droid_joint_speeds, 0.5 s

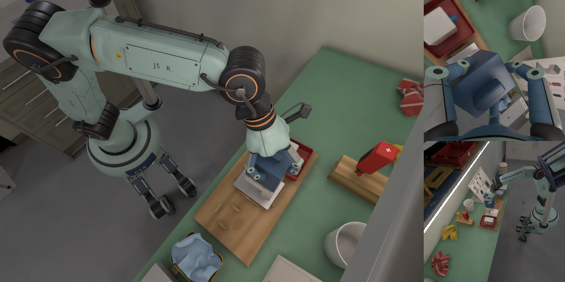R joints -37 11 83 -22 54 92, 499 299 247, 43 8 -90, 62 -75 23, 64, tips 0 -47 146, 23 13 145, -40 23 146. Torso joints 156. Base. Camera 576 101 722, -44 22 -87, 63 77 -12

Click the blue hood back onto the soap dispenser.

[0.01, 0.01, 0.05, -0.01, -0.06, 0.02, 0.66, 0.000, 0.000, 0.000, 0.000, 0.000, 0.000, 0.000, 0.000, 0.000, 0.000, 0.000, 0.000, 0.000]
